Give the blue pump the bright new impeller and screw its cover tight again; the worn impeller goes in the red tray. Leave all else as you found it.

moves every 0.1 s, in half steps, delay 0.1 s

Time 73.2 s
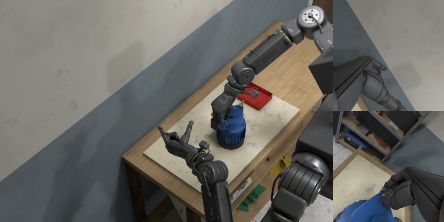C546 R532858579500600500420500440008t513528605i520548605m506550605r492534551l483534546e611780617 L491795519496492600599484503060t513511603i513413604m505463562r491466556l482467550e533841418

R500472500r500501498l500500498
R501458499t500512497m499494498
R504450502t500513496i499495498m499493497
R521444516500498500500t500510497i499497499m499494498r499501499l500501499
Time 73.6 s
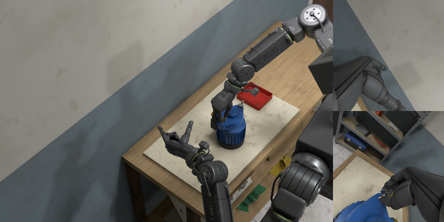C546 R532854579500600500420500440008t513529605i520548606m505551606r492535548l482534544e612778618 L491795519496492600599484503060t513511603i513413604m505463562r491466556l482467550e533841418

R543440537500494500500
R570450563500492500500i499497499
R592466581500490500500t500511497m500493497r500501499e611518519
R605482594499492499500t500512496i499495498m500492496e620524513
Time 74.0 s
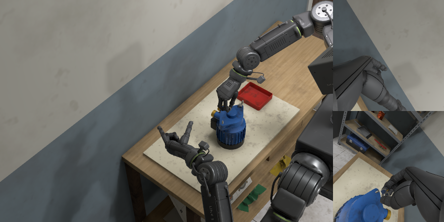C546 R539845586500600500422500438008t513529605i520548606m505551606r491535548l482535543e621777620 L491795518496492600599484503060t513511603i513413604m505463562r491466556l482467550e533841418

R609492598500490497500t500513496m500491496
R610500599500492497500
R609508598501490499500
R602532591500490500500
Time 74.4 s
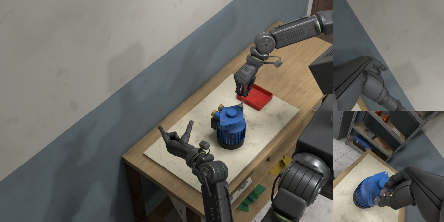C546 R556844602500600500425500434007t513529605i520547605m505551606r492536547l482535543e642781621 L491795519496492600599485503060t513511603i513413604m505463562r491466556l482467550e533841418

R588562579500488500500
R562598554500490497500e517528498
R533624529500490497500e483526505
R508638506501490499500e453528511
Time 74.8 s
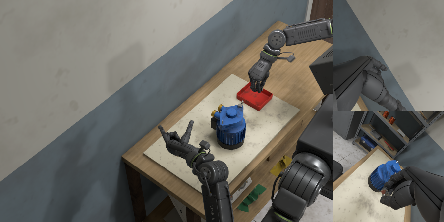C546 R570855614500600499429499429007t513529605i520547605m505551606r492536547l482535543e654788620 L491795519496492600599485503060t513511603i513413604m505463562r491466556l482467550e533841418

R496644493501492499500
R489642488503492500500
R490636487503492500500
R492614488501494501500
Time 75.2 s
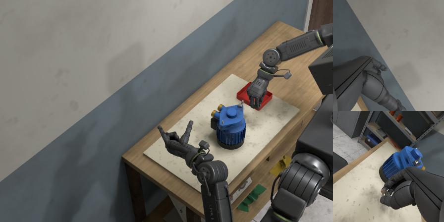C546 R569878614501600500433500426007t513529605i520547605m505551606r492536547l482535543e645794622 L491795519496492600599484503060t513511603i513413604m505463562r491466556l482467550e532841419

R496588490501496501500
R496560493
R499540496
R500522497t500511497i499497499m500492497
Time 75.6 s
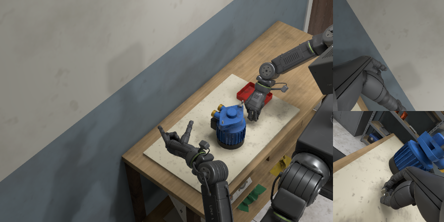C546 R568893613500600500435500424007t513529605i520547605m505551606r492536547l482535543e638802621 L491795519496492600599484503060t513511603i513413604m505463562r491466556l482467550e533841419

R501510499500500500500t500509497i499498499m500493497
hold
Rt500510497
Rt500511497i499496499
Rt500513496m500492497
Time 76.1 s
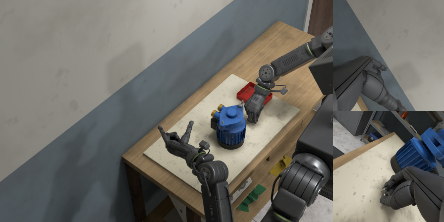C546 R568895613500600500435500424008t513529605i520548605m505550606r492536547l482535543e637804621 L491795519496492600599484503060t513511603i513413604m505463562r491466556l482467550e533841419

Rt500507498i500498499m500495498
R501498499t500501500i500500499m500499500
Rt500499500i500501500m500501500
R501496499t500498500i500502500m500502500
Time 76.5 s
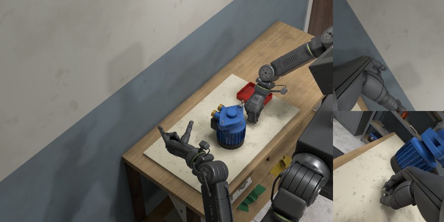C546 R568895613500600500435500424008t513529605i520548605m505551606r492536547l482535543e636804621 L491795519496492600599484503060t513511603i513413604m505463562r491466556l482467550e533841419

R501486499t500498499i500502500m500503499
R501468499t500497500i500503500m500503500
R501442499501508499500t500497500i500504500m500503500
R501416499502526493500m500501500r500498502l500498502
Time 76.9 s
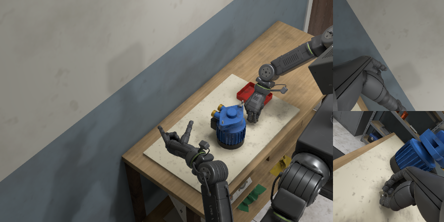C546 R568893613500600500435500424013t513526605i520551605m505554605r492536547l482535543e637803621 L491795519496492600599484503060t513511603i513413604m505463562r491466556l482467550e533841419

R500396497502546490500r500498505l500498504
R500380497502560487500t500500499r500500504l500498505e558438497
R497372497503566486500r500500503l500500502e562450493
R496368496505570485500r500500502l500500501e560462490
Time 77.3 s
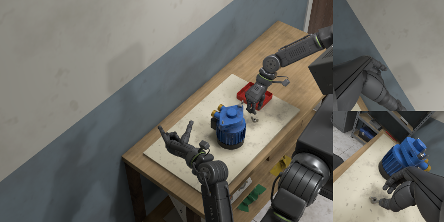C546 R568878613505600501421504439018t513524605i520554605m505555605r492534551l482533546e645794622 L491795519496492600599485503060t513511603i513413604m505463562r491466556l482467550e533841419

R493376496505572485500l500500501e546468490
R487388493505574485500r500500502
R474406484502572484500
R451422466502572484500r500500502l501500501
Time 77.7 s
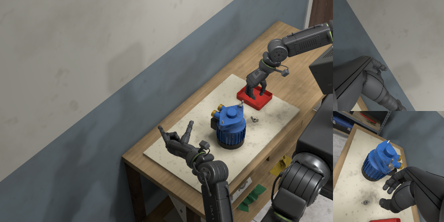C546 R567857612514599500404513474017t513524604i520554605m505555605r492534553l482533548e653788620 L491795519496492600599485503060t513511603i513413604m505463562r491466556l482467550e533841419

R432444454502572484500l501500501
R422470447505570485500l501500501
R429496451505562487500r500500501l500500501
R445518462503546492500e407480500
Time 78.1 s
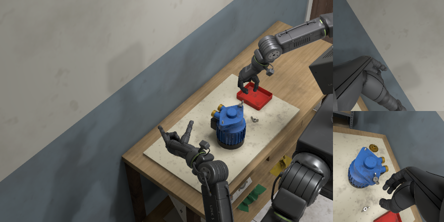C546 R558847606522597494404523514017t513524604i520554605m505555605r492534555l482533549e642782621 L491795519495492600599484503060t513511603i513413604m505463562r491466556l482467550e533841419

R467526476502530496500e435494498
R486520488e465496498
hold
hold
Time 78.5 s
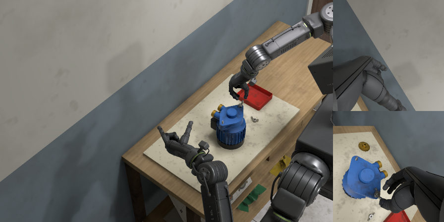C546 R550850601525596491410526535017t513524604i520554605m505555605r492534555l482533550e630780621 L491795519496492600599484503060t513511603i513413604m505463562r491466556l482467550e533841418

hold
hold
R500514497
R500530497
R500540497
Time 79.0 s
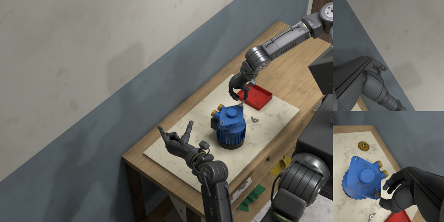C546 R550851601524597491410526535017t513524604i520554605m505555605r492534555l482533550e629780621 L491795519496492600599484503060t513511603i513413604m505463562r491466556l482467550e533841418

R501540499500494500500
R501528499500472500500
R500514497500448500500
R500502497500428500500
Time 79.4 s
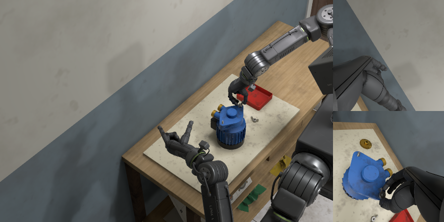C546 R550857601525596491409526531017t513524604i520554605m505555605r492534555l482533550e628783621 L491795519496492600599484503060t513511603i513413604m505463562r491466556l482467550e533841418

R499498496500420500500e497498500
R499496496499416501500
R500498494499416501500
R500498494499416501500m500499499
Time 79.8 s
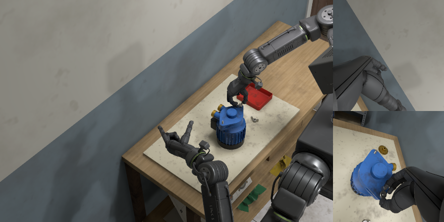C546 R550858601527596503404527491018t513524604i520555605m505555605r492534555l482533550e628783621 L491795519496492600599484503060t513511603i513413604m505463562r491466556l482467550e533841418

R502498493501414501500t500506499i500497500m500496499r500500499
R503498494501402501500t500511497i499495499m500494498r500500497l501500498
R504498493500388500500t500513496i499493498m500494498e466516496
R504498493499376501500t499505499i499496499m500498500e456516494
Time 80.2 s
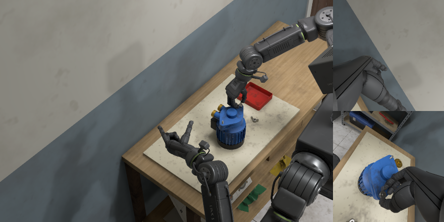C546 R549858600522596515420527446014t514526604i520554605m505551604r492534554l482533549e626785622 L491795519496492600599484503060t513511603i513413604m505463562r491466556l482467550e533841418

R504498493499370501500t499499501i500498500m500501501r500500498l500500498e455514493
R506500495499370501500r500500498e451516491
R506500495500370500500e444502487
R507502496500370500500t498499501i500497499m500499500r500501499l500501499e433478481
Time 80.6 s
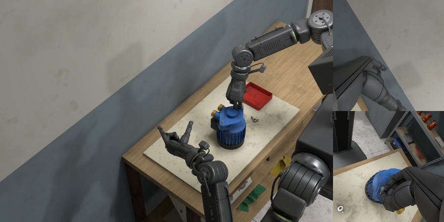C546 R549858600507597525475526407007t515532603i519553605m505550604r492534552l482533547e620788621 L491795518496492600599484503060t513511603i513413604m505463562r491466556l482467550e533841418

R507502499500376500500t498498500m500499500e434456477
R504502502500410500500t498498501i500499500l500501500
Rm500501500r500500501l500500501
Rt496497501r500499502l500500502
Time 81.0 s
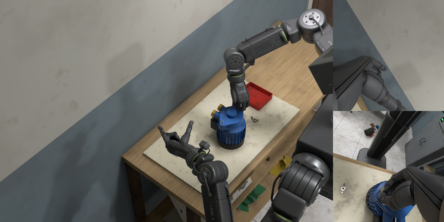C546 R550858599489597523540526412006t516531603i519551605m505549604r492535551l482534546e611783618 L491795518496492600599484503060t513511603i513413604m505463562r491466556l482467550e533841419

hold
hold
Rt496496501r500500501
R500492503501522499500l500500501
